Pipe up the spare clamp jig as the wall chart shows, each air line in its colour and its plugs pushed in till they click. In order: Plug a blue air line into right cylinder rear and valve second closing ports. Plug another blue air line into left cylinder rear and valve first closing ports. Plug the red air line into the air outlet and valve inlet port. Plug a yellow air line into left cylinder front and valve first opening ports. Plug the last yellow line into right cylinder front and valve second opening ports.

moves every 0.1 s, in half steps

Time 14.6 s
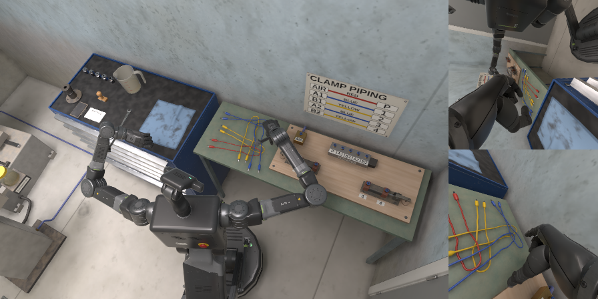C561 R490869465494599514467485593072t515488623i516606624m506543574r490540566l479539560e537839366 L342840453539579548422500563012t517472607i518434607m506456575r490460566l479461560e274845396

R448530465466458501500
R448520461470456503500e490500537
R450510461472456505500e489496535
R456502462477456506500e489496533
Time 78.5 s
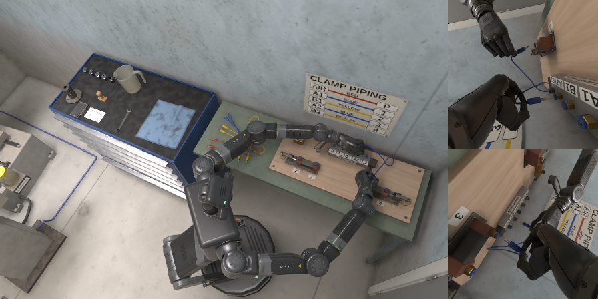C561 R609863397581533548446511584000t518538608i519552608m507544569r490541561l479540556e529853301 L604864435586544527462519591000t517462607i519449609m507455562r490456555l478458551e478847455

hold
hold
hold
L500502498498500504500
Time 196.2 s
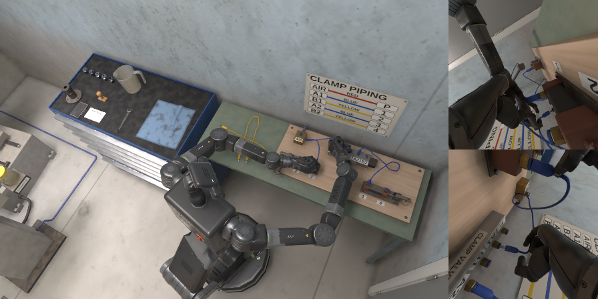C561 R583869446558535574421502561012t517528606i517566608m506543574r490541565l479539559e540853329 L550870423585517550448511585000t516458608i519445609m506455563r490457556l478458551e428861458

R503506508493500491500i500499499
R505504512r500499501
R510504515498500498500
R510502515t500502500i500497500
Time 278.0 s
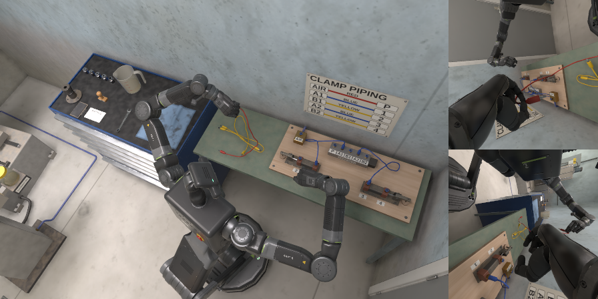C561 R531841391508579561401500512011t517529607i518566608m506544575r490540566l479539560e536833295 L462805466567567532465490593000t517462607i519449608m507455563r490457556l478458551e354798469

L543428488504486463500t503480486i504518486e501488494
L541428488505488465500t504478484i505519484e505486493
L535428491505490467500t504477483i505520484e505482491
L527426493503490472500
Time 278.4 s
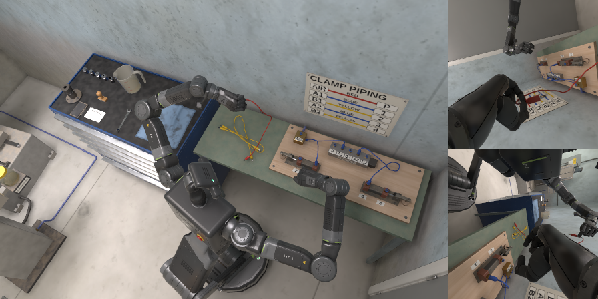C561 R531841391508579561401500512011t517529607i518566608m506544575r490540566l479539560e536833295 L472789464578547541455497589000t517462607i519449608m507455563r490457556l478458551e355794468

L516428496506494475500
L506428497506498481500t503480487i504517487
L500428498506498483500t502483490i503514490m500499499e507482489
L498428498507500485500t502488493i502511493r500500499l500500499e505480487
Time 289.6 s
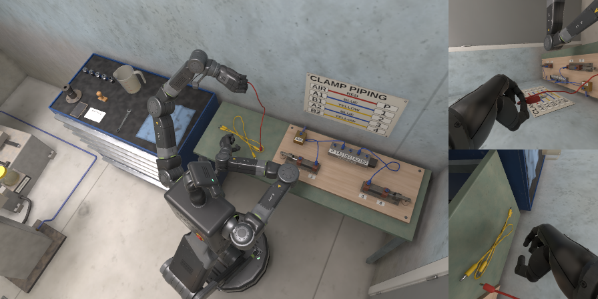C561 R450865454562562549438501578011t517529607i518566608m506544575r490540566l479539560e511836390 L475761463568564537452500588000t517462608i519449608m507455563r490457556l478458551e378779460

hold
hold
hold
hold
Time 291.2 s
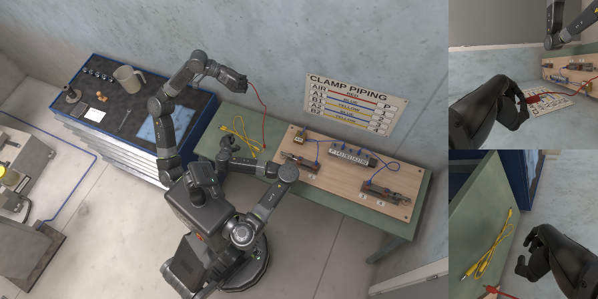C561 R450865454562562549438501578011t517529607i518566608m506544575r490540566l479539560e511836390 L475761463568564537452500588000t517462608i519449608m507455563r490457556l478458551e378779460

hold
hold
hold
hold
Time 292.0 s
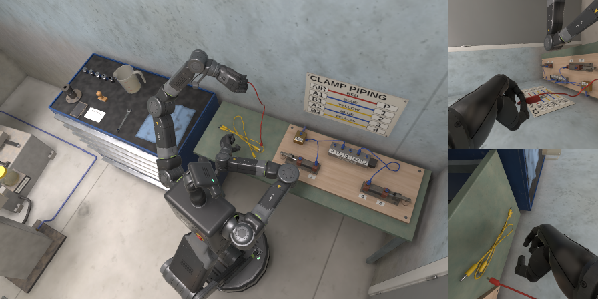C561 R450865454562562549438501578011t517529607i518566608m506544575r490540566l479539560e511836390 L475761463568564537452500588000t517462608i519449608m507455563r490457556l478458551e378779460

hold
hold
hold
hold
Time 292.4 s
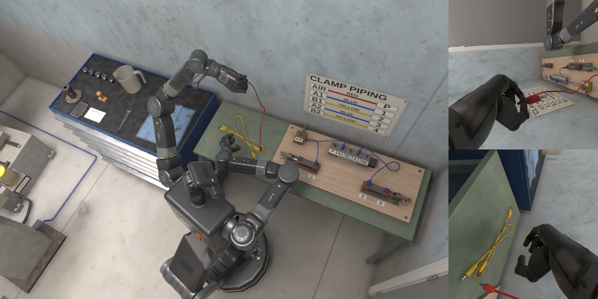C561 R450865454562562549438501578011t517529607i518566608m506544575r490540566l479539560e511836390 L475761463568564537452500588000t517462608i519449608m507455563r490457556l478458551e378779460

hold
hold
hold
hold
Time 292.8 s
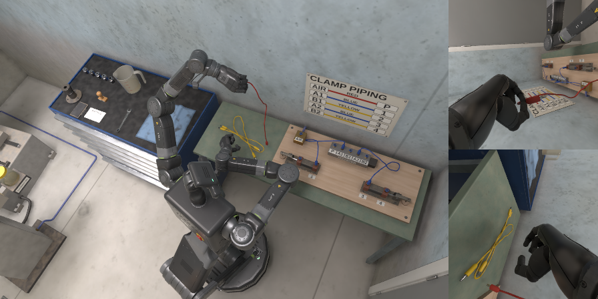C561 R450865454562562549438501578011t517529607i518566608m506544575r490540566l479539560e511836390 L475761463568564537452500588000t517462608i519449608m507455563r490457556l478458551e378779460

hold
hold
hold
hold
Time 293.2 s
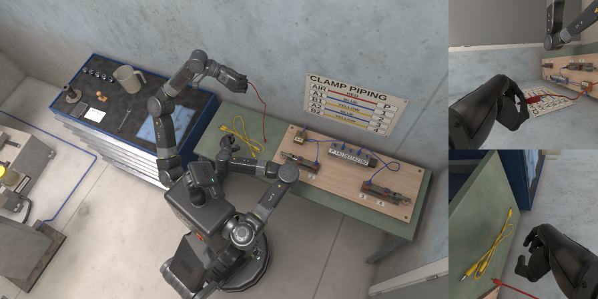C561 R450865454562562549438501578011t517529607i518566608m506544575r490540566l479539560e511836390 L475761463568564537452500588000t517462608i519449608m507455563r490457556l478458551e378779460

hold
hold
hold
hold
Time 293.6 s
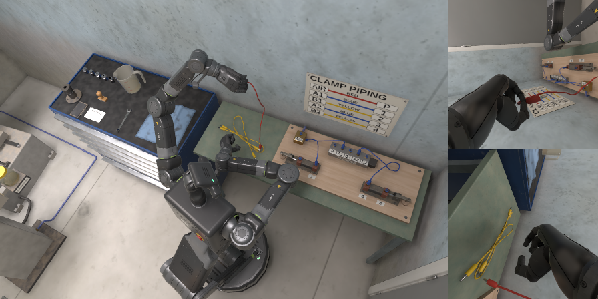C561 R450865454562562549438501578011t517529607i518566608m506544575r490540566l479539560e511836390 L475761463568564537452500588000t517462608i519449608m507455563r490457556l478458551e378779460

hold
hold
hold
hold
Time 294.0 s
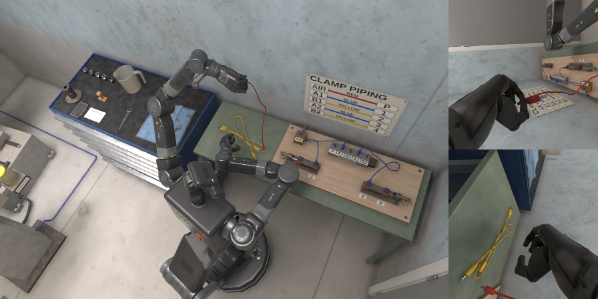C561 R450865454562562549438501578011t517529607i518566608m506544575r490540566l479539560e511836390 L475761463568564537452500588000t517462608i519449608m507455563r490457556l478458551e378779460

hold
hold
hold
hold
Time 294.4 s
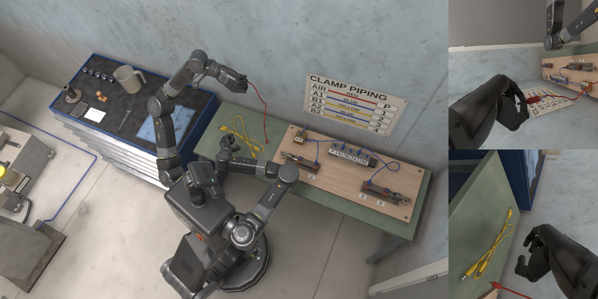C561 R450865454562562549438501578011t517529607i518566608m506544575r490540566l479539560e511836390 L475761463568564537452500588000t517462608i519449608m507455563r490457556l478458551e378779460

hold
hold
hold
hold
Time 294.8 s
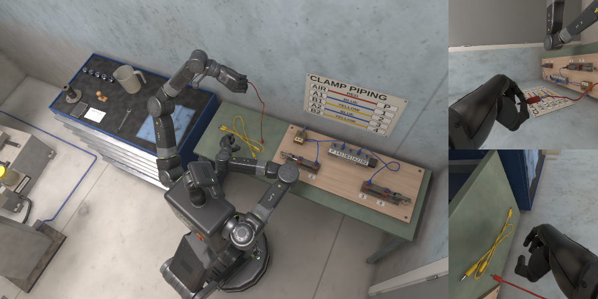C561 R450865454562562549438501578011t517529607i518566608m506544575r490540566l479539560e511836390 L475761463568564537452500588000t517462608i519449609m507455563r490457556l478458551e378779460

hold
Lt502487492
hold
hold
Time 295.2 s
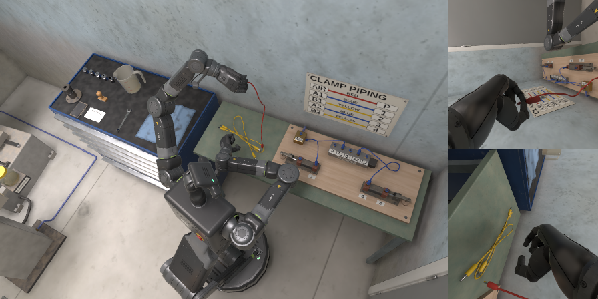C561 R450865454562562549438501578011t517529607i518566608m506544575r490540566l479539560e511836390 L475761463568564537452500588000t517462607i519449609m507455563r490457556l478458551e378779460

hold
hold
hold
hold
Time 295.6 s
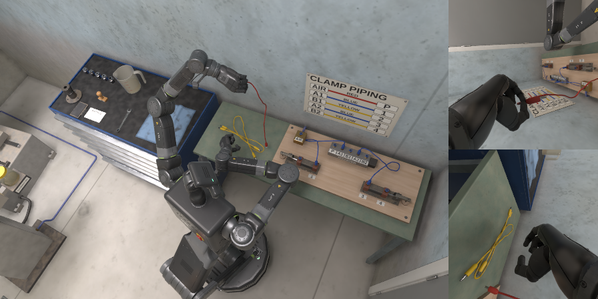C561 R450865454562562549438501578011t517529607i518566608m506544575r490540566l479539560e511836390 L475761463568564537452500588000t517462607i519449609m507455563r490457556l478458551e378779460

hold
hold
hold
hold
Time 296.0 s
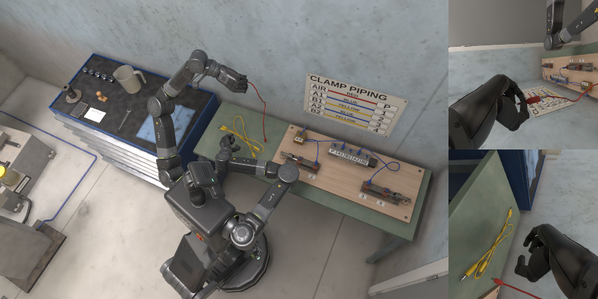C561 R450865454562562549438501578011t517529607i518566608m506544575r490540566l479539560e511836390 L475761463568564537452500588000t517462607i519449609m507455563r490457556l478458551e378779460

hold
hold
hold
hold
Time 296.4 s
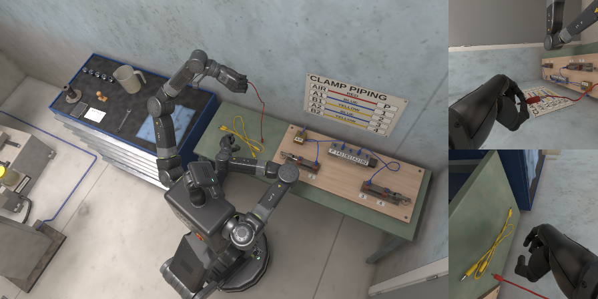C561 R450865454562562549438501578011t517529607i518566608m506544575r490540566l479539560e511836390 L475761463568564537452500588000t517462607i519449609m507455563r490457556l478458551e378779460

hold
hold
hold
hold
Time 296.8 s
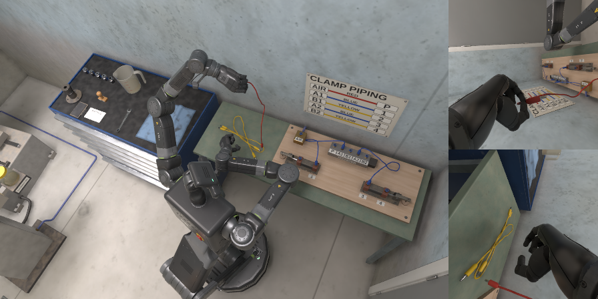C561 R450865454562562549438501578011t517529607i518566608m506544575r490540566l479539560e511836390 L475761463568564537452500588000t517462607i519449609m507455563r490457556l478458551e378779460

hold
hold
hold
hold
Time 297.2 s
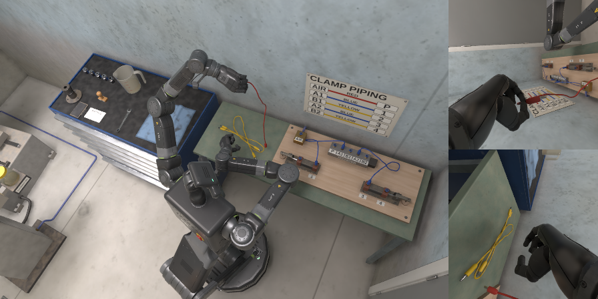C561 R450865454562562549438501578011t517529607i518566608m506544575r490540566l479539560e511836390 L475761463568564537452500588000t517462608i519449609m507455563r490457556l478458551e378779460

hold
hold
hold
hold
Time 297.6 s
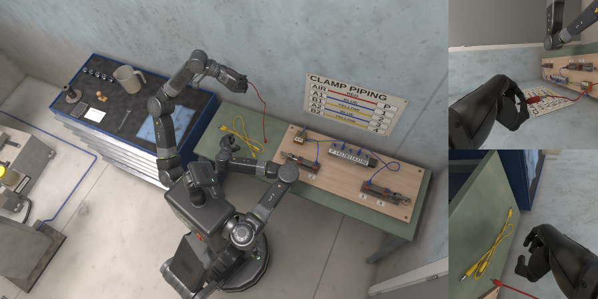C561 R450865454562562549438501578011t517529607i518566608m506544575r490540566l479539560e511836390 L475761463568564537452500588000t517462608i519449609m507455563r490457556l478458551e378779460

hold
hold
hold
hold
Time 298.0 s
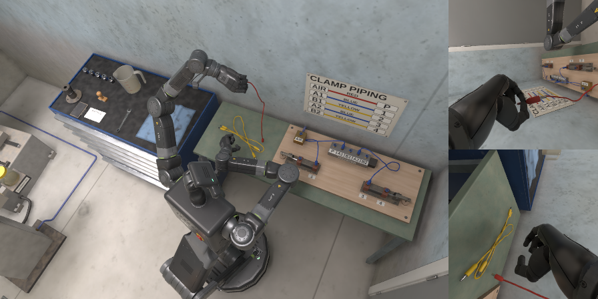C561 R450865454562562549438501578011t517529607i518566608m506544575r490540566l479539560e511836390 L475761463568564537452500588000t517462608i519449609m507455563r490457556l478458551e378779460

hold
hold
hold
hold
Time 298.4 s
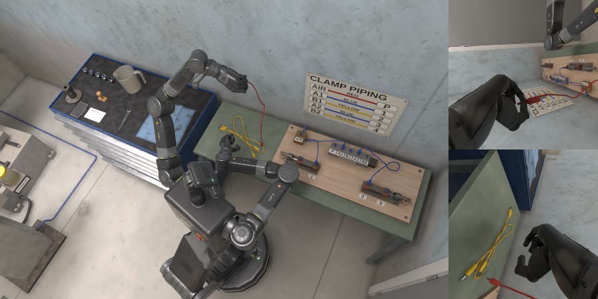C561 R450865454562562549438501578011t517529607i518566608m506544575r490540566l479539560e511836390 L475761463568564537452500588000t517462608i519449609m507455563r490457556l478458551e378779460

hold
hold
hold
hold
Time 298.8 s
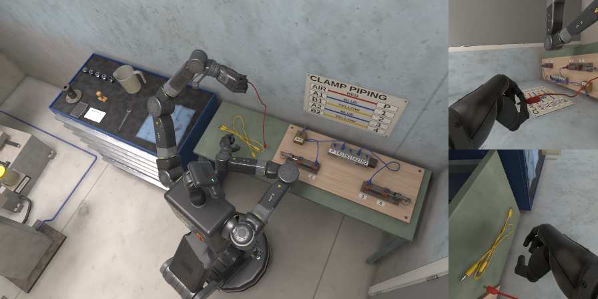C561 R450865454562562549438501578011t517529607i518566608m506544575r490540566l479539560e511836390 L475761463568564537452500588000t517462608i519449609m507455563r490457556l478458551e378779460

hold
hold
hold
hold
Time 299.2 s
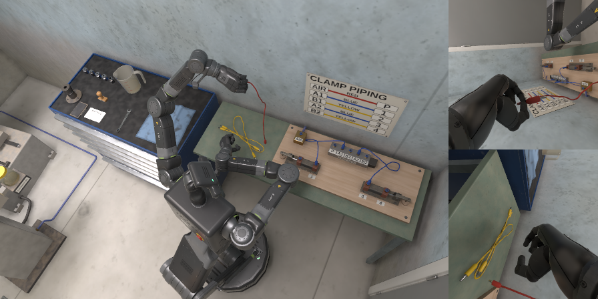C561 R450865454562562549438501578011t517529607i518566608m506544575r490540566l479539560e511836390 L475761463568564537452500588000t517462608i519449609m507455563r490457556l478458551e378779460

hold
hold
hold
hold
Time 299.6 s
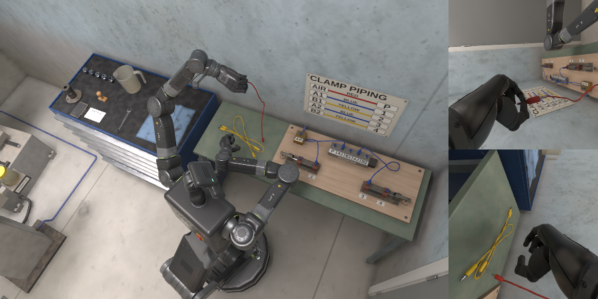C561 R450865454562562549438501578011t517529607i518566608m506544575r490540566l479539560e511836390 L475761463568564537452500588000t517462608i519449609m507455563r490457556l478458551e378779460

hold
hold
hold
hold
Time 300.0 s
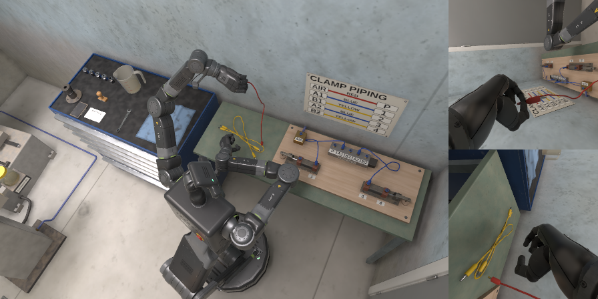C561 R450865454562562549438501578011t517529607i518566608m506544575r490540566l479539560e511836390 L475761463568564537452500588000t517462608i519449609m507455563r490457556l478458551e378779460

hold
hold
hold
hold
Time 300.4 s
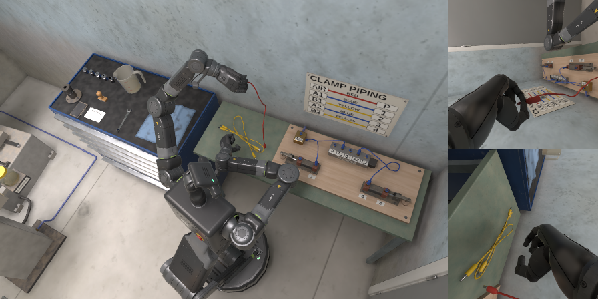C561 R450865454562562549438501578011t517529607i518566608m506544575r490540566l479539560e511836390 L475761463568564537452500588000t517462608i519449609m507455563r490457556l478458551e378779460

hold
hold
hold
hold
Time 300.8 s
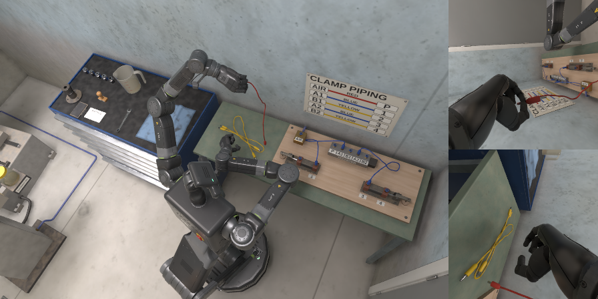C561 R450865454562562549438501578011t517529607i518566608m506544575r490540566l479539560e511836390 L475761463568564537452500588000t517462608i519449609m507455563r490457556l478458551e378779460

hold
hold
L502504502
L503512508
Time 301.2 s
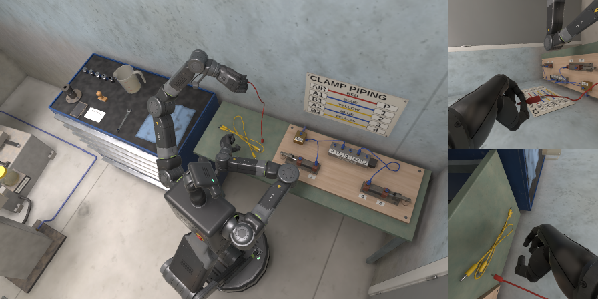C561 R450865454562562549438501578011t517529607i518566608m506544575r490540566l479539560e511836390 L475761464568564537452500588000t517462608i519449609m507455563r490457556l478458551e378779460

L506522520
L509530525
L509532525
L506530520
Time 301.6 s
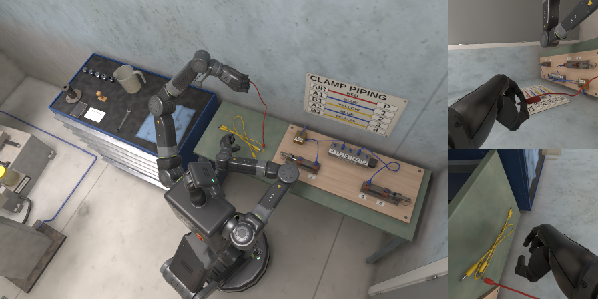C561 R450865454562562549438501578011t517529607i518566608m506544575r490540566l479539560e511836390 L476768469567564537452500588000t517462608i519449609m507455563r490457556l478458551e377783463

L505522512
L507516509
L514510519
L523506532
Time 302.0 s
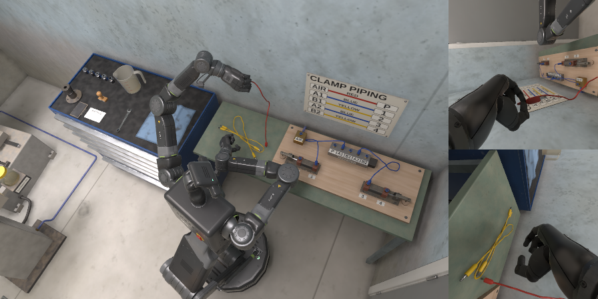C561 R450865454562561549438501578011t517529607i518566608m506544575r490540566l479539560e511836390 L478772473568564537452500588000t517462608i519449609m507455563r490457556l478458551e378786466

L530504539e536500498
L530504539e538498494
Re500494500 L521500530
L514498519
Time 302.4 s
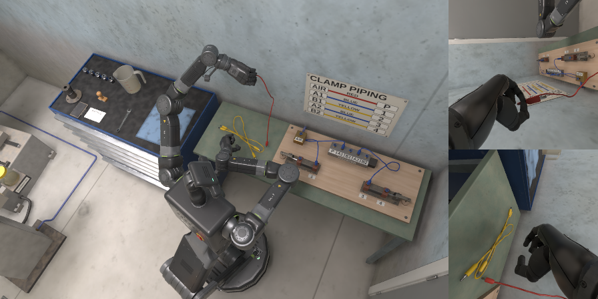C561 R451866454562562549438501578011t517529607i518566608m506544575r490540566l479539560e511836390 L483773481568564536453500588000t517462608i519449609m507455563r490457556l478458551e386786465

L507496507
hold
L500498496
hold
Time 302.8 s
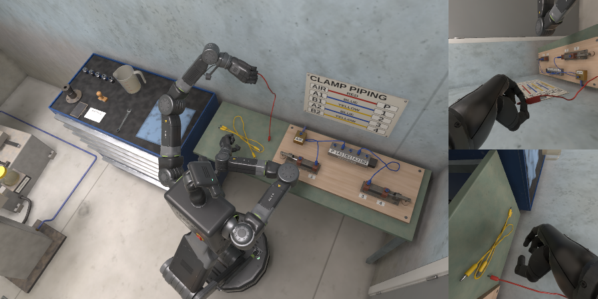C561 R450865454562561549438501578011t517529607i518566608m506544575r490540566l479539560e511835390 L485773483568564537453500588000t517462608i519449609m507455563r490457556l478458551e387786465

hold
hold
hold
hold
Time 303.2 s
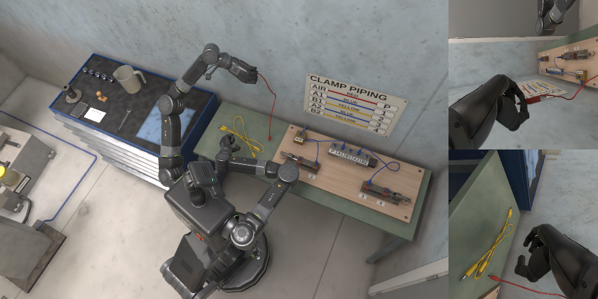C561 R450865454562562549438501578011t517529607i518566608m506544575r490540566l479539560e511835390 L485773483568564537452500588000t517462608i519449609m507455563r490457556l478458551e387786465

hold
hold
hold
hold
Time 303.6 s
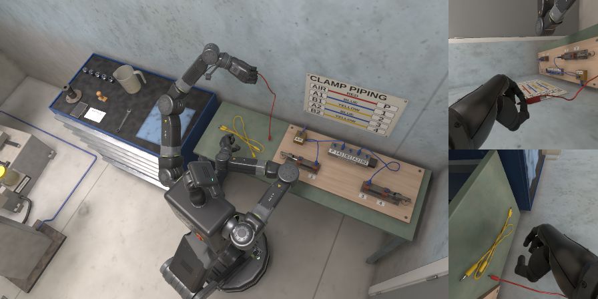C561 R450865454562562549438501578011t517529607i518566608m506544575r490540566l479539560e511835390 L485773483568564537452500588000t517462608i519449609m507455563r490457556l478458551e387786465

hold
hold
hold
R508502499
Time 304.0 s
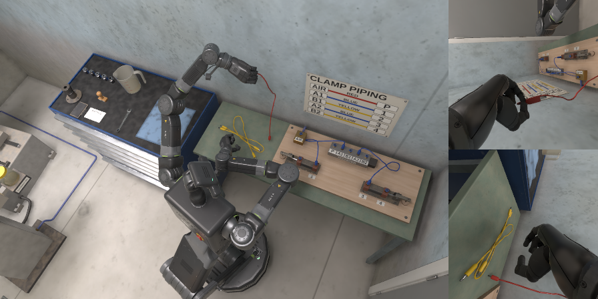C561 R450865454562562549438501578011t517529607i518566608m506544575r490540566l479539560e511835390 L485773483568564537452500588000t517462608i519449609m507455563r490457556l478458551e387786465

R518508502502498498500
R537516504501494494500
R553524509501490490500
R568532513501488488500
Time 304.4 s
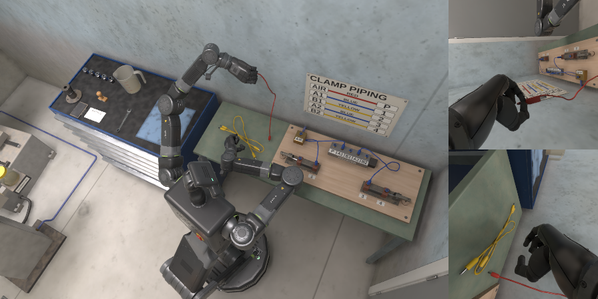C561 R457869456562559552435503576011t517529607i518566608m506544575r490540566l479539560e517837385 L485773483568564537452500588000t517462608i519449609m507455563r490457556l478458551e387786465

R578538516501488488500
R586542518503486486500e548510441
R586540518503486486500
R580538520503486488500
